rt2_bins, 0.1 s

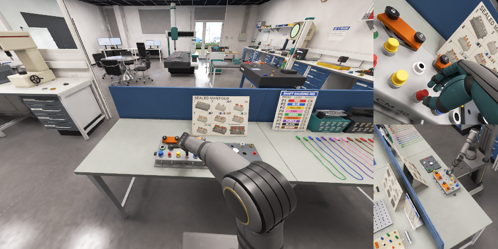R 501 181 104, 2 2 -100, 99 -16 2, 17, tips 13 24 104, 20 52 105, 5 54 104. Base. Camera 27 164 639, 81 4 -59, 5 -100 0

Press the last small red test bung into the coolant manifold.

0 132 107 129 128 128 128 160 128 128 128 128 128 128 128 128 129 128 128 128
